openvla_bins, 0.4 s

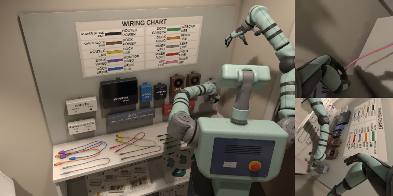R 498 -299 1211, 32 54 77, -92 -1 39, 81, tips 13 -10 103, 18 89 104, 3 90 105. L 476 38 1583, -15 61 78, -94 16 -30, 0, tips 15 -32 89, 16 -44 90, 6 -37 56. Base. Camera 921, 1 -88 -48

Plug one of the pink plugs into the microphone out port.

128 128 127 128 128 128 255 128 128 128 128 128 128 128 128 128 133 113 105 128 128 128 35 127 134 130 127 121 129 127 128 131 128 128 128
